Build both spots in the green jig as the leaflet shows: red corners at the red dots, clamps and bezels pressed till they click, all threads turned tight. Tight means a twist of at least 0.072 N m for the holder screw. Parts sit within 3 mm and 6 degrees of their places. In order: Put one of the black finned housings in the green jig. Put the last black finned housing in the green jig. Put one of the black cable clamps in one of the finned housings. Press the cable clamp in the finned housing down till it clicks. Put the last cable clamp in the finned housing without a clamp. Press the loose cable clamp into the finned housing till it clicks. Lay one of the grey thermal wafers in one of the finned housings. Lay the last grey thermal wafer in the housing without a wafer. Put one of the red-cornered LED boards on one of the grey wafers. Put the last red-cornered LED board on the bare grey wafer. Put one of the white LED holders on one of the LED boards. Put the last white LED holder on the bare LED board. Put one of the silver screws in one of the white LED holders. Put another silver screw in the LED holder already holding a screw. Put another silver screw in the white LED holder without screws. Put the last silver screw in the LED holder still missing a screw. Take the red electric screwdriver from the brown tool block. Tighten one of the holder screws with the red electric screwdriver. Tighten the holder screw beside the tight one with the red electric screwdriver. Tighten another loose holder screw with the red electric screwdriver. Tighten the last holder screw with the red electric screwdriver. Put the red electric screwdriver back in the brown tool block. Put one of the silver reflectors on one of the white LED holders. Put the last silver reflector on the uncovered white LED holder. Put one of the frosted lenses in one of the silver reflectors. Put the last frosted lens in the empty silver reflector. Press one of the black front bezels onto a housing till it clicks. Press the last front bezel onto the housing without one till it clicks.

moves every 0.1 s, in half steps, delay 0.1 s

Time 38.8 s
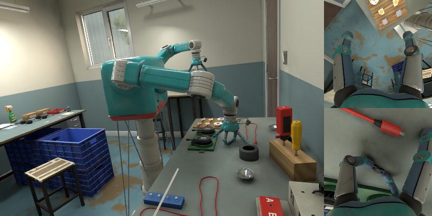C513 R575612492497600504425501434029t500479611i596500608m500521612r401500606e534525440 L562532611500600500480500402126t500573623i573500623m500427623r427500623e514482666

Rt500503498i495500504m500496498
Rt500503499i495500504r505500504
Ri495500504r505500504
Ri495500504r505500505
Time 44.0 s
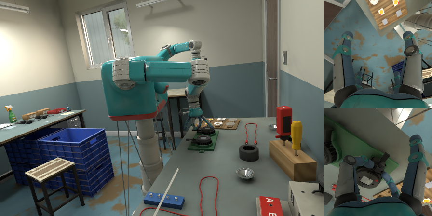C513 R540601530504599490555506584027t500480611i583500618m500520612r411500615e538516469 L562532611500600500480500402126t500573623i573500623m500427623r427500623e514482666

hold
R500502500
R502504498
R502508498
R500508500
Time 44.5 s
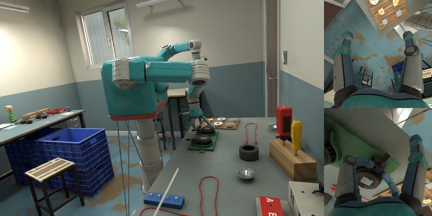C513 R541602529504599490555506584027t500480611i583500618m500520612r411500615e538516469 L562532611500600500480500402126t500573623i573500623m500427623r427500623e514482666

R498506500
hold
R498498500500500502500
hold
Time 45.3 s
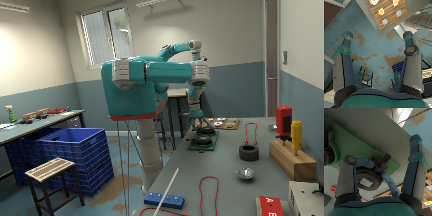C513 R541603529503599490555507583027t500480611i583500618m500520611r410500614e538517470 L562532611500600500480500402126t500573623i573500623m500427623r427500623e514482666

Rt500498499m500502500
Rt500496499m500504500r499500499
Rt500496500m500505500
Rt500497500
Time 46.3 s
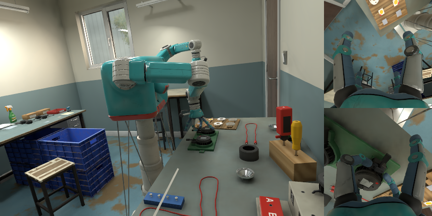C513 R541603529504599490555507583037t500475610i583500618m500525611r410500614e538517470 L562532611500600500480500402126t500573623i573500623m500427623r427500623e514482666

Rr499500500
hold
R500496500502500500500
R500490500505498495500r502500501
R498484498511496492500
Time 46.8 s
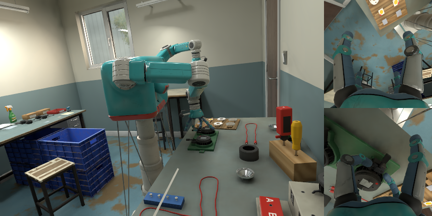C513 R541603529503599490555506584037t500475610i583500618m500525611r409500613e538517469 L562532611500600500480500402126t500573623i573500623m500427623r427500623e514482666

R498484498509488494500
R498490500504480499500i503500498m500501500r497500498
R500494500500476500500i508500495r496500497
R500496500498476500500t500500501i509500494r491500493
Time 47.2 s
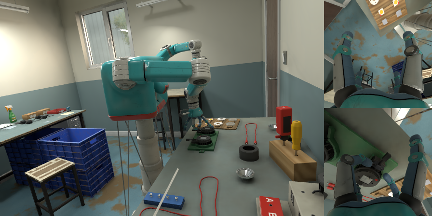C513 R540601529508600496547500588037t500475610i584500618m500525611r413500616e539515466 L562532611500600500480500402126t500573623i573500623m500427623r427500623e514482666

R500496498500476500500i508500494
R500496498500476500500i506500495
R500496498500478500500r497500497
R500496500500482500500i503500497
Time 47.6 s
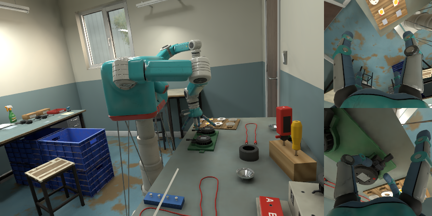C513 R541600529508600498528500596038t500475611i594500611m500526612r405500610e539513466 L562532611500600500480500402126t500573623i573500623m500427623r427500623e514482666

hold
Rr497500497
R498498500500500500500r498500498
Rt500505500i501500500m500494500
hold
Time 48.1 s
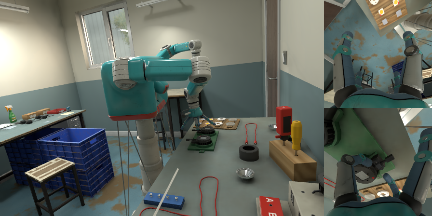C513 R541600529509600498523500597038t500475611i596500608m500526612r406500611e539513466 L562532611500600500480500402126t500573623i573500623m500427623r427500623e514482666

hold
Rt500503500m500494500r497500497
Rt500503500m500494500
Rt500503500m500494500
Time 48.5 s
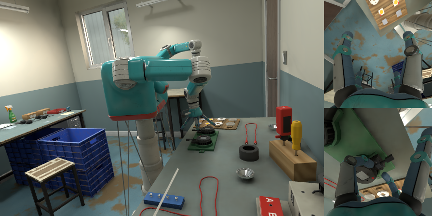C513 R541600529509600498523500597026t500480611i597500608m500519612r407500611e539513466 L562532611500600500480500402126t500573623i573500623m500427623r427500623e514482666

Rt500504500m500494499
Rt500504500m500494499
Rt500504500m500494500
Rt500505500m500495500
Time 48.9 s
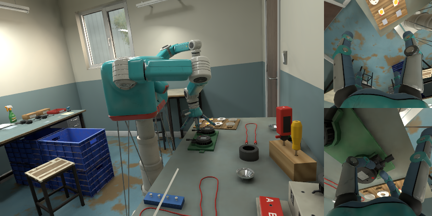C513 R541600529509600498523500597016t500484611i596500608m500513611r407500611e539513466 L562532611500600500480500402126t500573623i573500623m500427623r427500623e514482666

Rt500505500m500495500
Rt500505500m500495500
Rt500505500m500495500
Rt500505500m500495500
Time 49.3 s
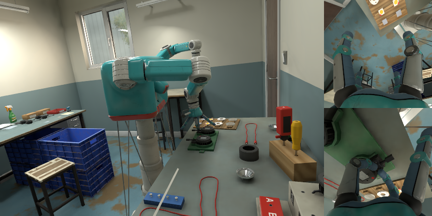C513 R541600529509600498523500597005t500490611i596500608m500508611r407500611e539513466 L562532611500600500480500402126t500573623i573500623m500427623r427500623e514482666

R498500500t500505500
R498506500t500501499m500498498
R500508498t500504497i498500501m500494496r498500498
R500504498t500503497i497500503r500500499
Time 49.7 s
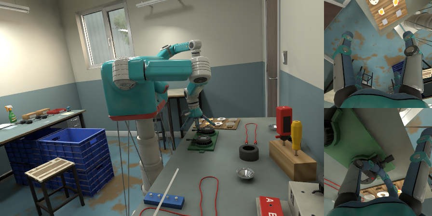C513 R541601529509600498523500597000t500494612i596500608m500505612r407500611e539513466 L562532611500600500480500402126t500573623i573500623m500427623r427500623e514482666

Rt500503498i496500503m500495497r501500501
Rt500503498i495500504m500494497
Rt500505497i495500504m500492495r501500501
R498502500i495500504r503500502
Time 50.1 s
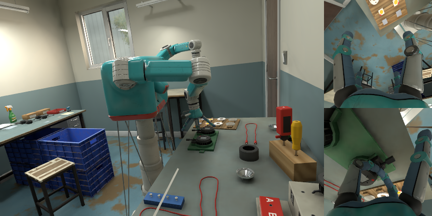C513 R541602529509600498523500597000t500494611i591500612m500503611r409500613e539514466 L562532611500600500480500402126t500573623i573500623m500427623r427500623e514482666

R498506500i494500504r505500503
R498510500i494500504r504500503
R500512500i494500504m500493495r506500504
R500514498i494500503r506500504
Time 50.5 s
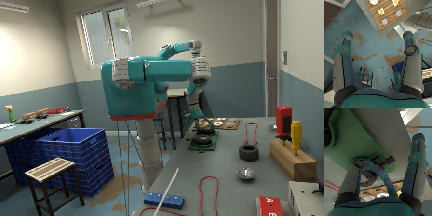C513 R541602529509600499523499597000t500494611i585500617m500503611r410500614e539514466 L562532611500600500480500402126t500573623i573500623m500427623r427500623e514482666

Ri495500503r506500504
R500514498i496500502
R500516498i496500502
hold
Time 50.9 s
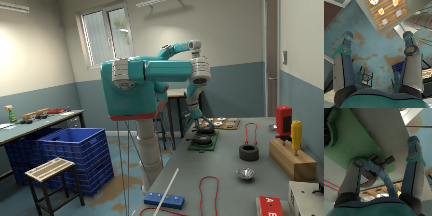C513 R541603529509600498522499597000t500494610i580500620m500503610r410500614e539515466 L561532611500600500480500402126t500573623i573500623m500427623r427500623e514482666

Ri497500501r506500504
Ri497500501
Rr506500504
hold
R500492500
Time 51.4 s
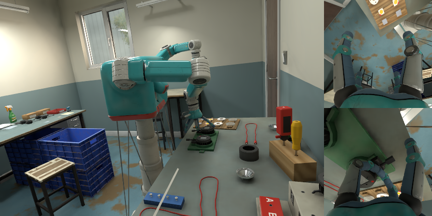C513 R541603529510600498522499597000t500494610i575500622m500503610r409500613e539515466 L561532611500600500480500402126t500573623i573500623m500427623r427500623e514482666

R502482498
R500480498r506500504
Rr506500503
Rr506500503
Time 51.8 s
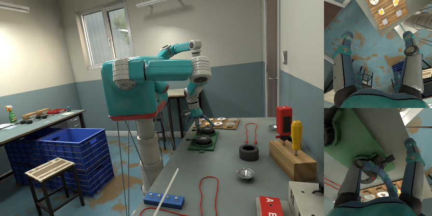C513 R541600529509600498523500597000t500495611i575500622m500503611r415500617e539513466 L562532611500600500480500402126t500573623i573500623m500427623r427500623e514482666

Rr506500503
Rr506500503
R498482492500506500500t500502498i502500499m500495496r502500501
R498456478500520500500t500492500i509500495m500507499r493500496
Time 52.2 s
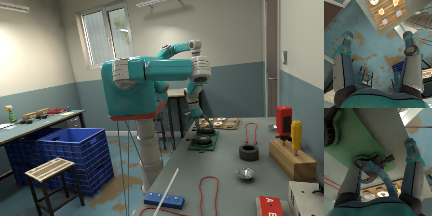C513 R541599528508600498524500597000t500495611i575500622m500504611r423500621e539512465 L562532611500600500480500402126t500573623i573500623m500427623r427500623e514482666

R495444458500538500500t500481501i517500490m500521500r488500493
R492448440500554500500t500478500m500525500r485500490
R489458429500566500500t500484500i511500493m500520501r487500491
R488466423498570500500i508500494r491500493
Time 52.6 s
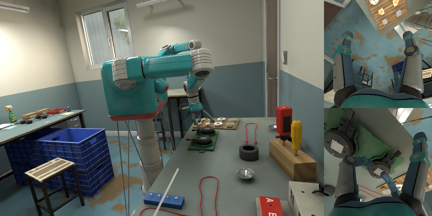C513 R540589519507600496553500585032t500476612i590500613m500521611r411500614e539506457 L562532611500600500480500402126t500573623i573500623m500427623r427500623e514482666

R486474421498572500500
R486480421500572500500
R486484421500572500500r498500498
R484486422500572500500
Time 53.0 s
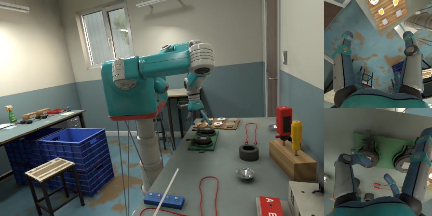C513 R537584499503600492592500540044t500471611i596500609m500528611r406500611e536501437 L562532611500600500480500402126t500573623i573500623m500427623r427500623e514482666

R482486424500572500500
R482488424500570500500
R482490422500570498500
R482492422500572498500
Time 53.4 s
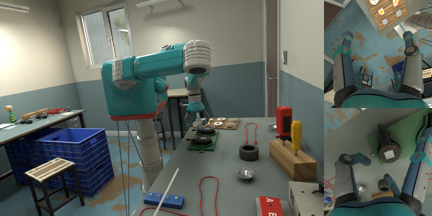C513 R534582485499600492600501494044t500472611i596500608m500528611r406500610e531500424 L562532611500600500480500402126t500573623i573500623m500427623r427500623e514482666

R482492422500572500500
R480494424500572500500e446488434
R478496425498572500500
R478496425498570498500
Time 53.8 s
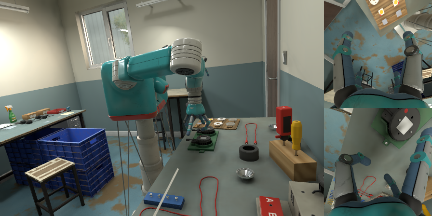C513 R530581468495600494582500443044t500472611i596500608m500528611r405500610e519498408 L562532611500600500480500402126t500573623i573500623m500427623r427500623e514482666

R478496423500570498500
R476498423500570498500
R475498426500570498500
R477498425500570498500
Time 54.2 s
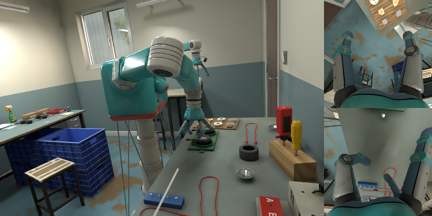C513 R525581451493600497542500409044t500472611i596500608m500528611r405500610e504497394 L562532611500600500480500402126t500573623i573500623m500427623r427500623e514482666

R475500426500570498500
R473502426498572498500e421484471
R473502426498570498500
R473504426500570498500
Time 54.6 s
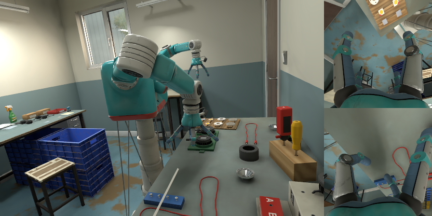C513 R520581435493600500489499401044t500472611i596500608m500528611r405500610e485494386 L562532611500600500480500402126t500573623i573500623m500427623r427500623e514482666

R473506426500570498500
R473506426498570500500
R471506426498570500500
R469506427498572498500
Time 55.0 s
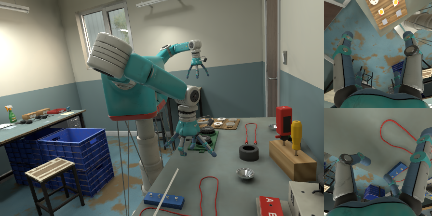C513 R515583419494600503440499420044t500472611i596500608m500528611r405500610e468491383 L562532611500600500480500402126t500573623i573500623m500427623r427500623e514482666

R467508427498572498500
R467512427498570498500
R469514427498570498500
R467514429498570498500
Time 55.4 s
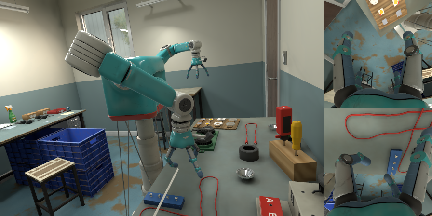C513 R508586402497600504407499462044t500472611i596500608m500528611r405500610e455489383 L562532611500600500480500402126t500573623i573500623m500427623r427500623e514482666

R465516428498570500500
R465520428498570500500
R465526430496570499500
R465530430496572499500
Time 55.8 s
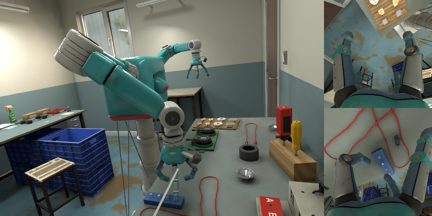C513 R500591385500600504402499521044t500472611i596500608m500528611r405500610e448487385 L562532611500600500480500402126t500573623i573500623m500427623r427500623e514482666

R466538435498566500500
R470546445498554500500
R477544460498538500500
R490534480498520500500
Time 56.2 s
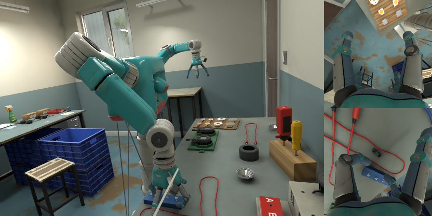C513 R495600373501600503418499557044t500472611i596500608m500528611r405500610e449489384 L562532611500600500480500402126t500573623i573500623m500427623r427500623e514482666

R497520495
R498506500
R498498500500500498500
hold
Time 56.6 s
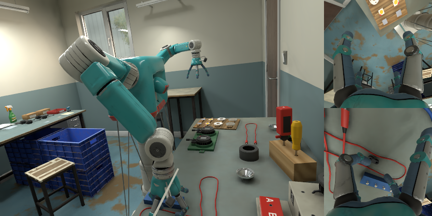C513 R494604372501600502421499561044t500472611i596500608m500528611r405500610e452492383 L562532611500600500480500402126t500573623i573500623m500427623r427500623e514482666

R500498500500500500500
R500498500
hold
hold
hold
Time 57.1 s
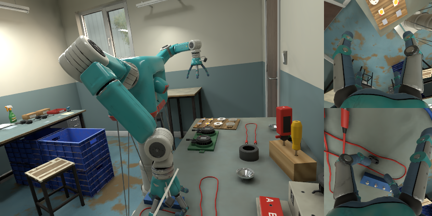C513 R494604372501600502421499562044t500472611i596500608m500528611r405500610e451492383 L562532611500600500480500402126t500573623i573500623m500427623r427500623e514482666

hold
hold
R500496500
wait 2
R500498500
hold
R504504499
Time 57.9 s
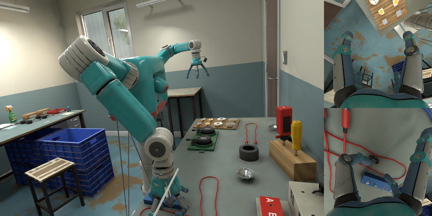C513 R494603372501600502421499562044t500472611i596500608m500528611r405500610e451491383 L562532611500600500480500402126t500573623i573500623m500427623r427500623e514482666

R510514500e520510496
R512524500e527516494
R514530499502502498500e529522494
R508532498e528518496
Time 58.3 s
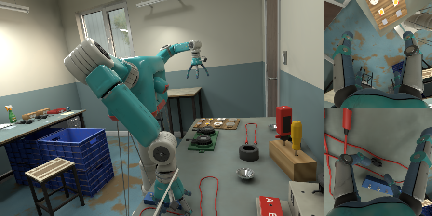C513 R496607372501600503421499562044t500472611i596500608m500529611r405500610e455493382 L562532611500600500480500402126t500573623i573500623m500427623r427500623e514482666

R502526500500500498500e522514498
R502514500e510512498
R498506500
R498500500
